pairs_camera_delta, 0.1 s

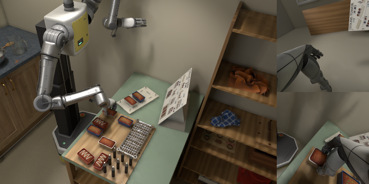R -213 140 1643, -7 75 65, 43 -57 70, 50, tips 13 17 134, 25 83 135, 6 83 135, -11 84 132. L -6 -490 1664, 51 -20 84, -86 -5 51, 104, tips 9 10 133, 25 -112 135, 6 -113 135, -11 -113 131. Camera 1245, 7 -75 -66

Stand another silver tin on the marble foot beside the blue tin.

R: position x=+1 y=-9 z=-9 grip=-15 thumb thumb_x=+1 thumb_y=+15 thumb_z=-2 index index_x=-1 index_y=-8 index_z=-1 middle middle_x=+0 middle_y=-5 middle_z=-1 ring ring_x=+0 ring_y=-2 ring_z=+0 | L: position x=+0 y=+0 z=+0
